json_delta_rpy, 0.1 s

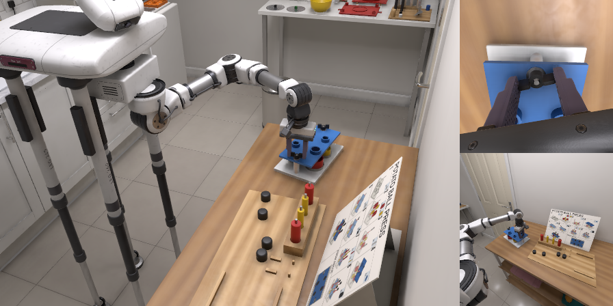R 716 124 96, 0 0 -100, -100 -3 0, 41. Base. Camera 1006 -1050 967, -34 74 -58, 92 38 -6

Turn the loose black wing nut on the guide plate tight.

{"arm": {"grip": 0.27}}
